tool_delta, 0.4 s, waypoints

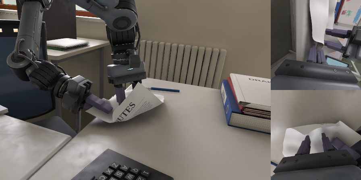R 5 253 523, 19 97 -15, -86 9 -49, 40. L -63 268 512, 90 34 -28, 32 -94 -11, 6. Base. Camera 291, 3 36 93, 100 -7 0

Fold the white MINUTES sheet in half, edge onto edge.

R526502519501500500500 L500500500500500500498
